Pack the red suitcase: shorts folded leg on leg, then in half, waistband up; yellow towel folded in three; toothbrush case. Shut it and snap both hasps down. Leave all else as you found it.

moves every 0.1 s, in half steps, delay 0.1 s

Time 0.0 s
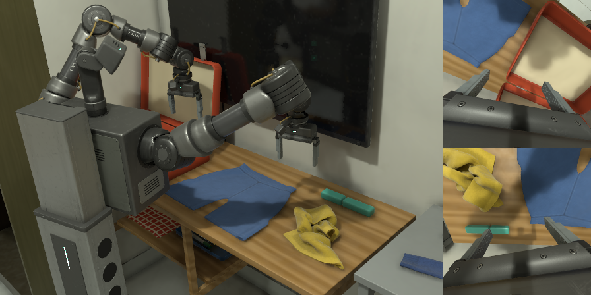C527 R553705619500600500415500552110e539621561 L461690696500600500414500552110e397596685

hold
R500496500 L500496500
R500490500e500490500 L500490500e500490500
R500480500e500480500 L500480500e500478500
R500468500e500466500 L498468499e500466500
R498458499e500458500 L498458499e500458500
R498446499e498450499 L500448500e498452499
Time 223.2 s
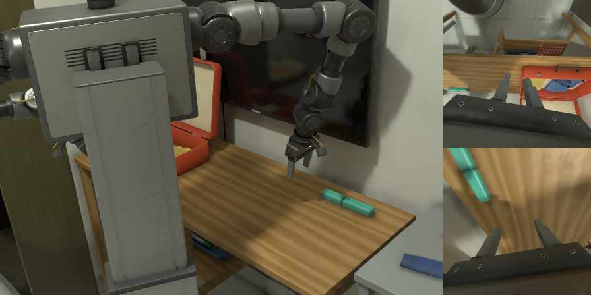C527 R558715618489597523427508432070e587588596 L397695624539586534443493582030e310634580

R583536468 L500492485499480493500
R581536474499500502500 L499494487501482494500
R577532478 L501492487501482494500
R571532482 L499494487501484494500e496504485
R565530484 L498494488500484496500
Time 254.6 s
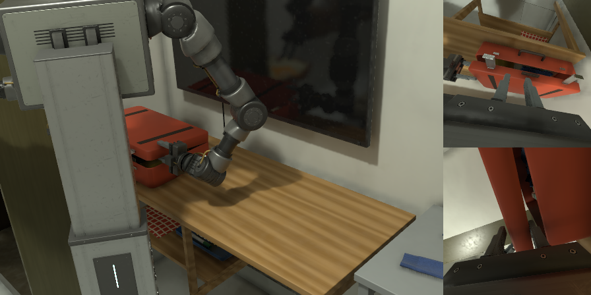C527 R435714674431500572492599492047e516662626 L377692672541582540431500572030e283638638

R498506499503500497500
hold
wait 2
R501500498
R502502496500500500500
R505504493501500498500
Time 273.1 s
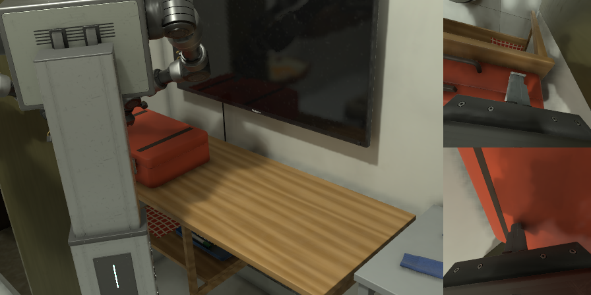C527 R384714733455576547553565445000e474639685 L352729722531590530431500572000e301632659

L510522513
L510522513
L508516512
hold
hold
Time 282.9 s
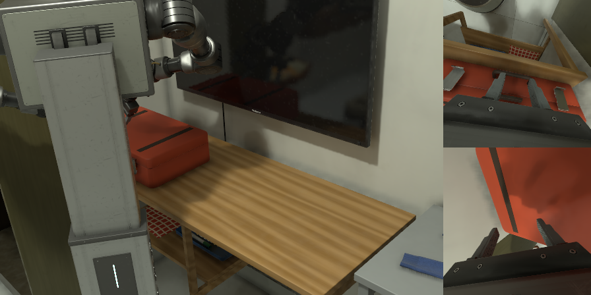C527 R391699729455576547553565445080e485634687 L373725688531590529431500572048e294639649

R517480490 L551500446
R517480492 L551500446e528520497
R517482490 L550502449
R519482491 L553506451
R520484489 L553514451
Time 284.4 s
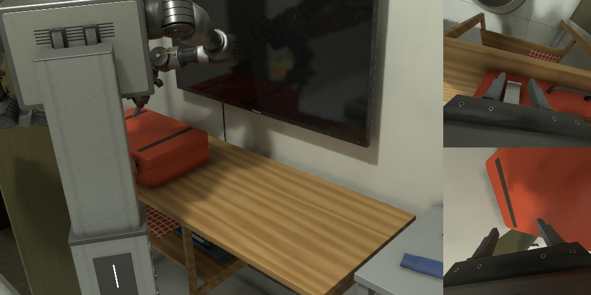C527 R403688723454575548552566446080e501628686 L405735669531591529431500572048e319654645

R511494494 L521506518
R509496493 L515504515
hold
L503502503
R500500500
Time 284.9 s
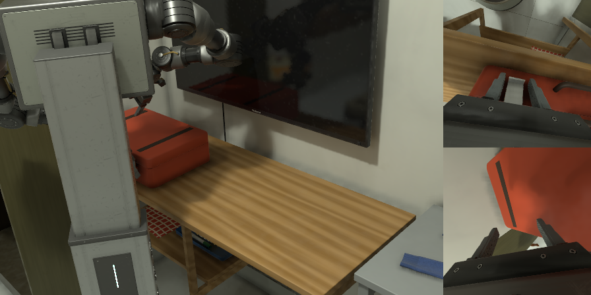C527 R405687722454574548552567447080e503628685 L409736672531590529431500572048e323655646

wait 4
L502498496
L502496496
hold
hold
hold
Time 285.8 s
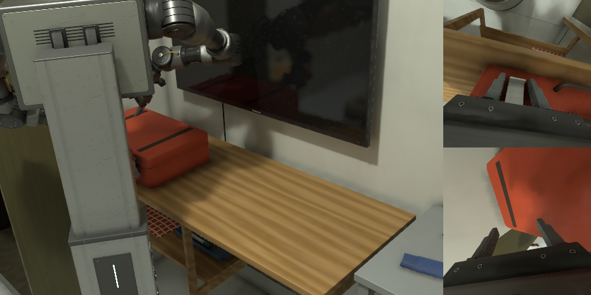C527 R405687722454574548552567447080e503628685 L409735671531590529431500572048e323655646

L500500500500500500497
L500500500500500500496
hold
L500500500500500500497
hold
L500500500500500500497
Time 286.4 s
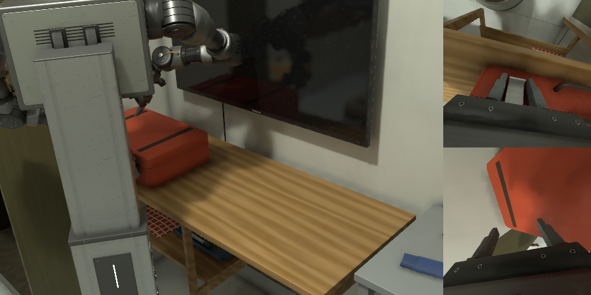C527 R405687722454574548552567447080e503628685 L409735671531591529431500572041e323655646

hold
L500500500500500500497
hold
L500500500500500500497
hold
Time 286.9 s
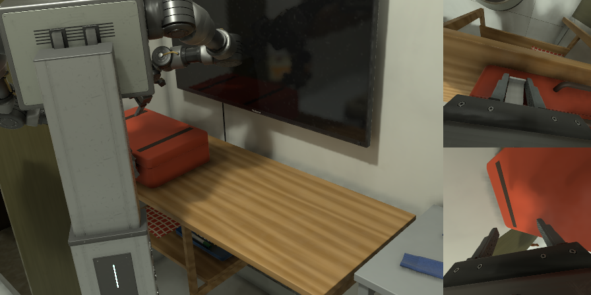C527 R405687722454574548552567447080e503628685 L409735671531591529431500572032e323655646

L500500500500500500497
hold
hold
L500500500500500500496
L500500500500500500509
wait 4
L498500499
L497500497
L495500496
L492500492
L492500492
L491500492
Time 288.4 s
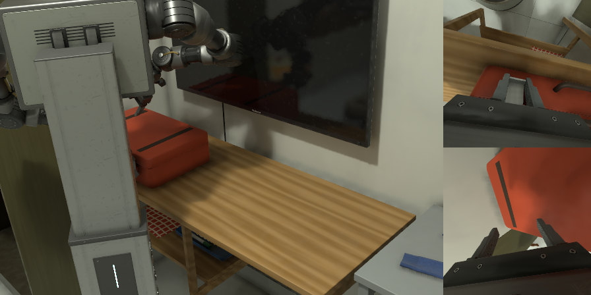C527 R405687722453574548552567447080e503628685 L408735671531590530431500572032e322655646

L492500492
L492500492e497496503
Le498496504
hold
hold
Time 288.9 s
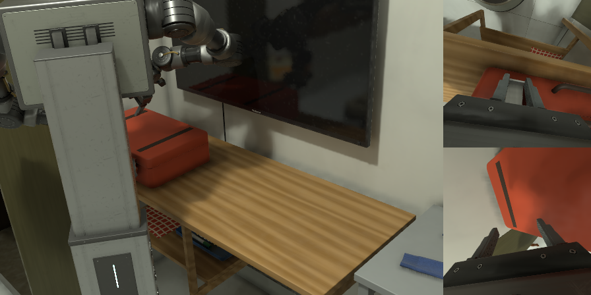C527 R405687722454574548552567447080e503628685 L407735670531590529431500572032e321654646

hold
L499500497499500502540
L499500497499500502540
L498500499500500500540
L500500500500500500540
hold
L500500500500500500500
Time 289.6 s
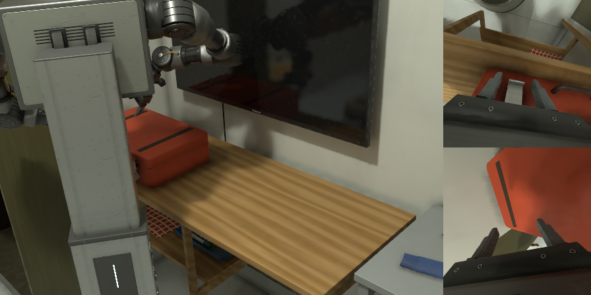C527 R405687722454574548552567447080e503628685 L407735670530591529431500572076e321654646

L500498500
hold
hold
hold
R499506497500500500460 L498496499500500500462
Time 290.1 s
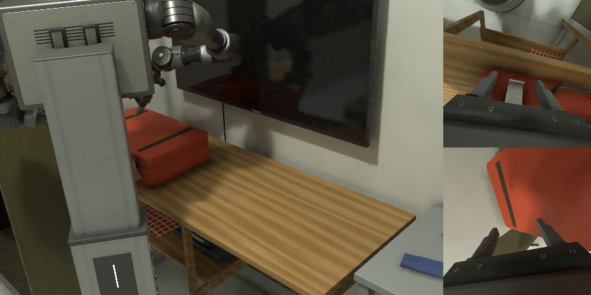C527 R405687722454574548552567447080e503628685 L407735670530591529431500572080e321654646

R495512496498500499460 L497492497
R492522494498500499460 L495488496
R487528495 L495488496
R484538491500500500460 L493488495
R484542491498500499460 L495490496
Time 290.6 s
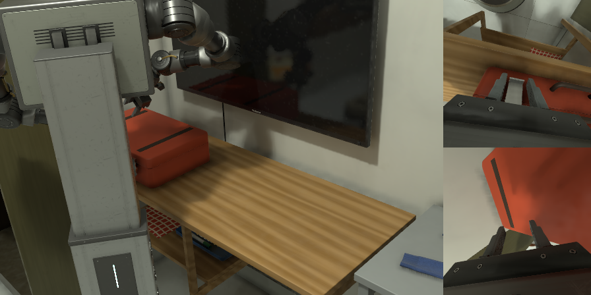C527 R404691721454575548552566446043e502630684 L406733669531591529431500572042e320654646

R485548489499500497460
R486550492499500497500
R486554492
R489552495498500499500
R489552495
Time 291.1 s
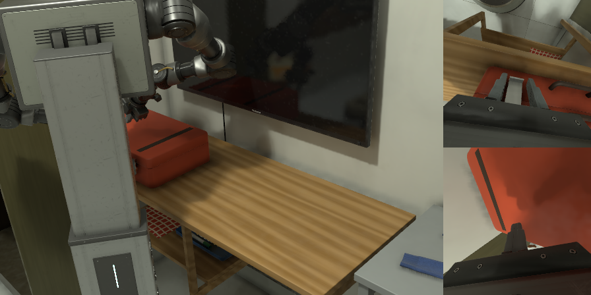C527 R400703719455576547553565445000e497636682 L406732669530591529431500572042e319654646

R492550494e481516494
R494544498e484514496
R496536498
R496528498
R498522499
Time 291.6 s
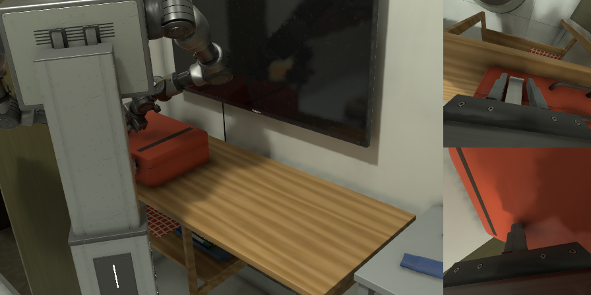C527 R398713718455576546553565445000e493641680 L406732669530591529431500572042e319654646

hold
hold
hold
hold
hold
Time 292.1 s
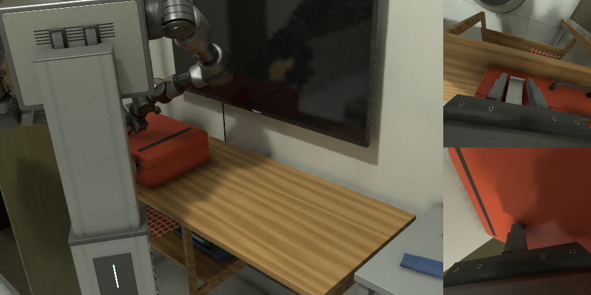C527 R398714718455576547553565446000e493641679 L406732668530591529431500572042e319654646

hold
L498500504
hold
hold
L497500501500500500460
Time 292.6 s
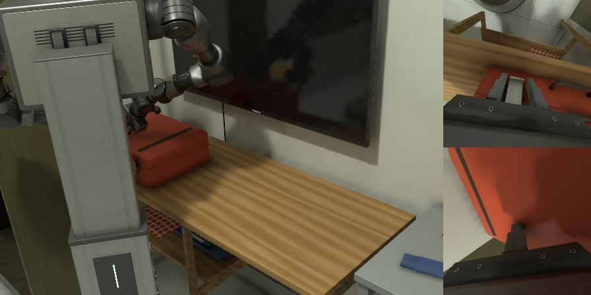C527 R398714718455576547552566446000e493641679 L406732669530591529431500572042e319654646

L497500501500500500460
L499500502500500500460
L499500502500500500466
hold
hold
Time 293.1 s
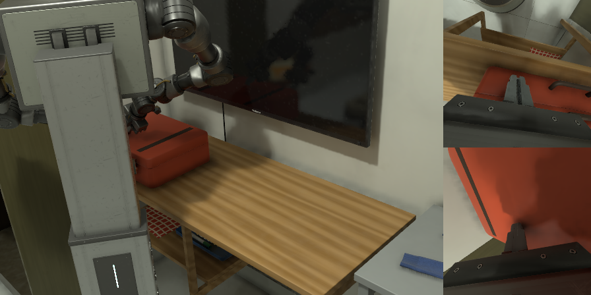C527 R398714718455576547552566446000e493641679 L406732669530591530431500572000e319654646

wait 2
L502504505
L505506509
L509508510
L509506510
L509506510
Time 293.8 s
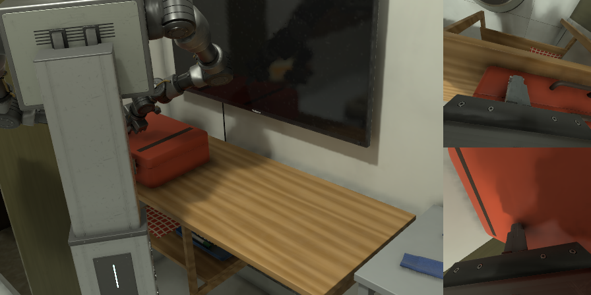C527 R398714718455576547552566446000e493641679 L407733669530591530431500572000e320654646

L505502509
L505502509
L505502509
L507502509
hold
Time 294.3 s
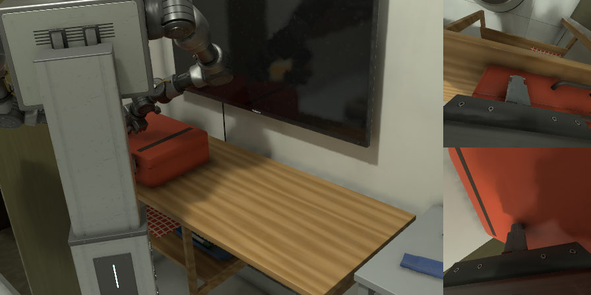C527 R398714718455576547553566446000e493641679 L408733670530591529431500572000e322654646

hold
L498500504
L491498496
L482494490e477494499
L476492485
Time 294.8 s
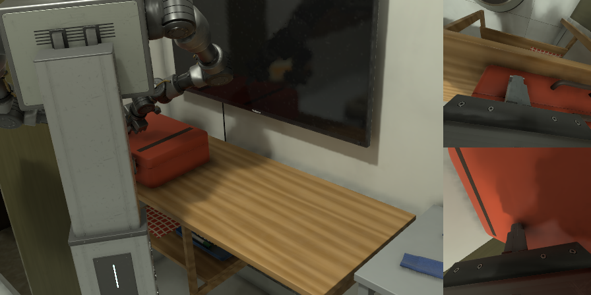C527 R398714718455576547552566446000e493641679 L407733670530591529431500572000e321654646

L468488493
L466486498
L459482511
L450480520
L441480531
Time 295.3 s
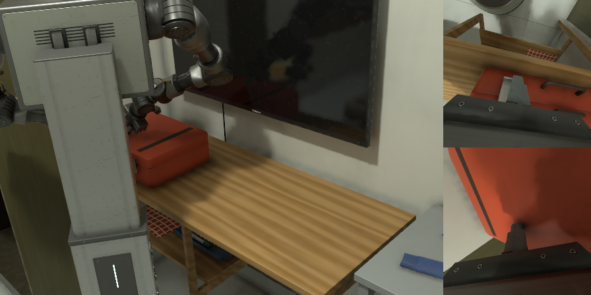C527 R398714718455576547552566446000e493641679 L399729669530591530431500572000e314652645

L440480540e451468512
L438486548
L443492552
L444498554
L445500557
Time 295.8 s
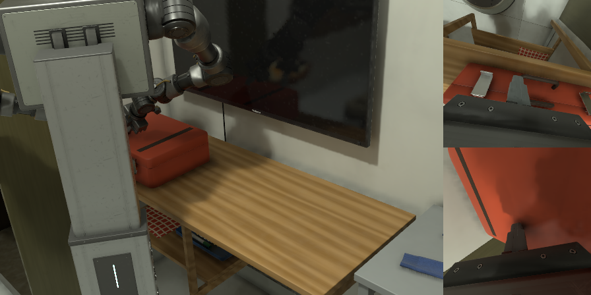C527 R398714718455576547552566446000e493641679 L386726678530591530431500572000e303646647

L444500561
L444500561
L441502562e477472514
L440502564e480470516
L441502562
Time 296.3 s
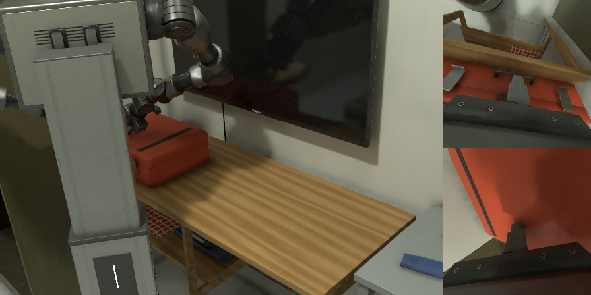C527 R398714718455576547552566446000e493641679 L373726692530591530431500572000e296640649

L444500561
L448502556
L450504557
L453508558
L455514564
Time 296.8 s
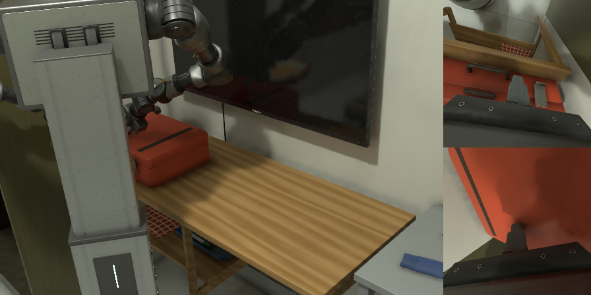C527 R398714718455576547552565446000e493641679 L359726706530591530431500572000e293634652

L463518562
L470522559
L481522550
L490520544
L500518535
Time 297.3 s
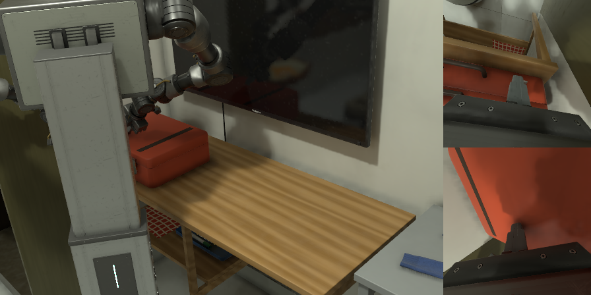C527 R398714718455576547552565446000e493641679 L353730718531591530431500572000e298634656

L508514527
L512512523
L513510521
L513508516
L510506513
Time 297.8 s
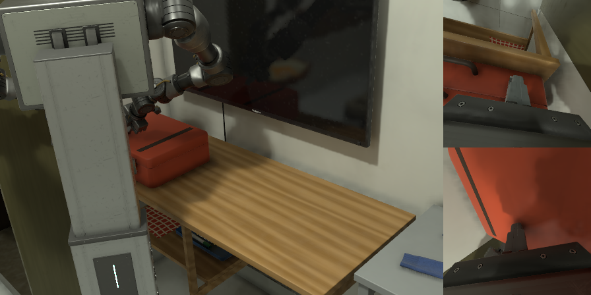C527 R398714718455576547552566446000e493641679 L355733724530591530431500572000e307635660

L507504509
L505502509
L507502509
hold
hold
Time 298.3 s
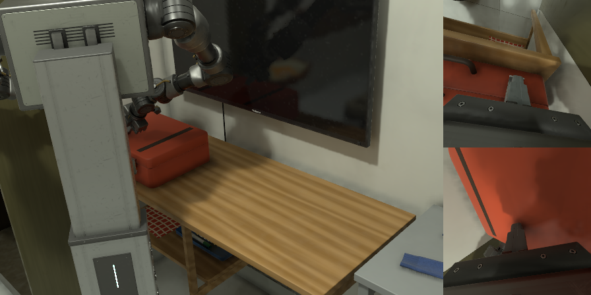C527 R398714718455576547553566446000e493641679 L355733725530591529431500572000e309635660

hold
R498510499 L500500500
R498504499 L494498493
R498496499 L486494483e467492490
R501488498 L480490476e460490487
R503480499 L479484472
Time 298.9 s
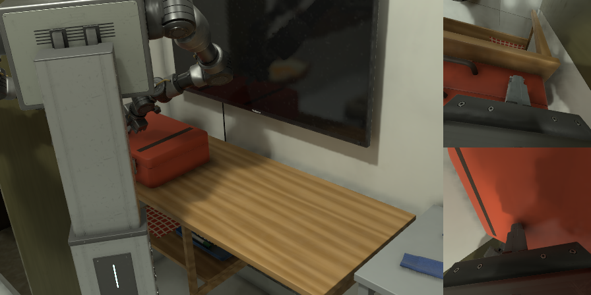C527 R398713718455576547553565445000e493641679 L354732722530591529431500572000e304634659

R503472499 L487482470501500498500
R504470500 L491478466502500496500
R504468500 L494476463
R504468500 L500470459503500497500
R503468497 L505470457503500497500
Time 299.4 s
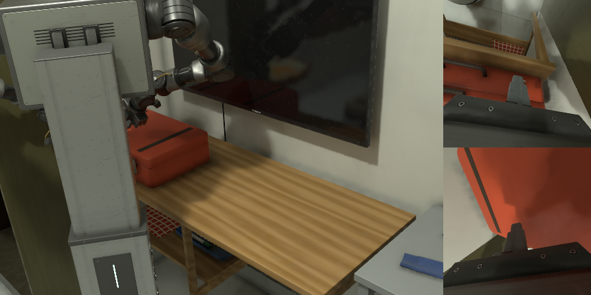C527 R399706718455576546553565445000e496638681 L352727714532590531430500572000e293633653

R503478499 L505478467
hold
hold
hold
hold
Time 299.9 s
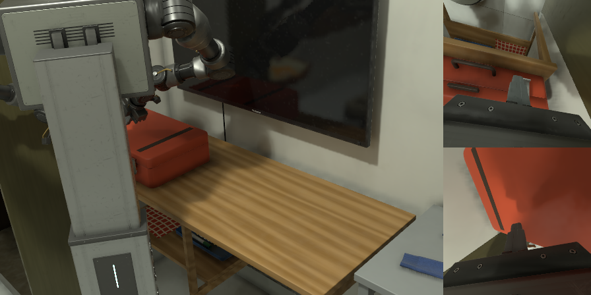C527 R400703718455576546553565445000e496637681 L352724710532589532430500572000e289632651

R501500498
L501500498
hold
hold
hold
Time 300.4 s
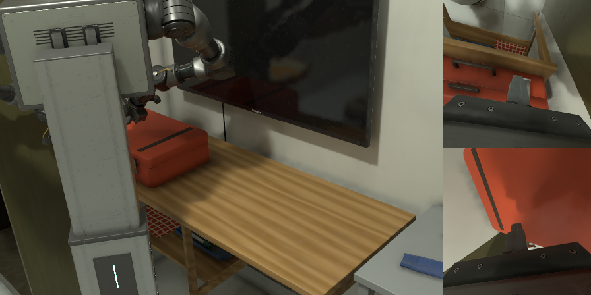C527 R400703718455576546553565445000e496637681 L352724710532589532430500572000e289632651

R503486499500500500540 L506486481501500498540
R505472498500500500540 L511470459502500496540
R510462498502500501540 L515460444503500497540
R510462496502500501540 L515458444503500497540e464486478
R510462496502500501540 L517460449503500497540
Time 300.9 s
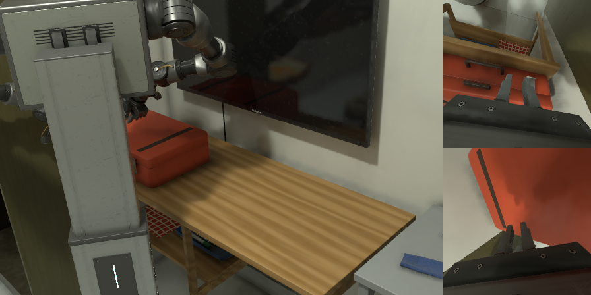C527 R401698717455576547553565446030e499635682 L355718702534588533430500572037e284631646

R512462497502500501540 L516460452504500495540
R515468496500500500540 L517462455502500494540
R515468496499500502540 L514464456502500496540
R513468495501500503537 L515464459503500497529
R514470493 L515466461503500497500
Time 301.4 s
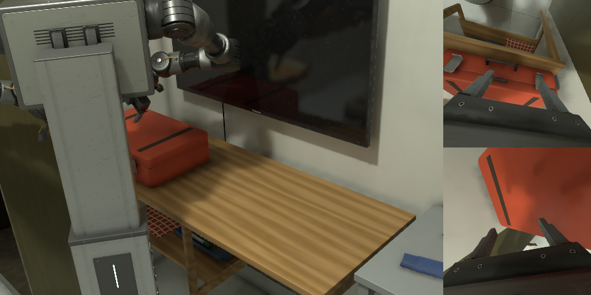C527 R404689716454575547552566446102e503631683 L359709691536586536430500572109e278629642

R514472493 L516468463
R515474496 L514472467502502496500
R512478497 L513474471
R510480496 L512478472503500497500
R509482495e508484506 L512480477
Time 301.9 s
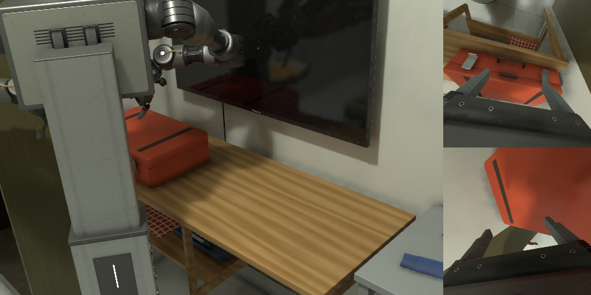C527 R407684715454575548552567446110e506628684 L362702684538585537431500572110e275628639

R510486496502500501500e509486504 L510484481
R508492497e507488503 L507488490501500498500
Re503498499
hold
hold
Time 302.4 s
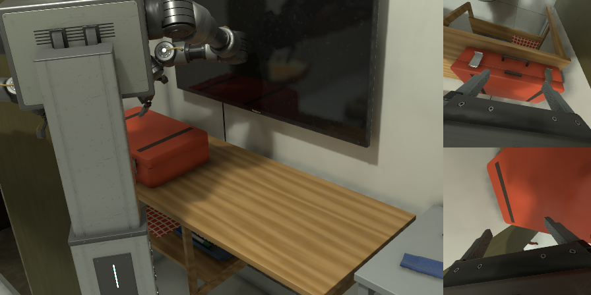C527 R409682715453574548551567447110e507626684 L363700681539584538430500572110e274629638

R498500499
hold
hold
hold
hold
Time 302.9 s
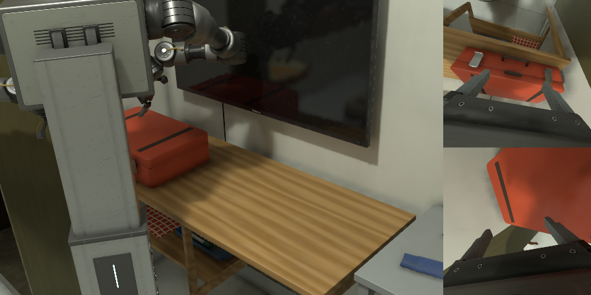C527 R409682715453574548552567447110e507626684 L363700681539584538430500572110e275629638

hold
hold
hold
hold
hold
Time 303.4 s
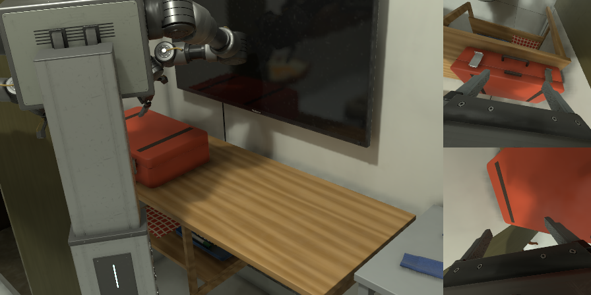C527 R409682715453574548552567447110e507626684 L363700681539584538430500572110e275629638

done
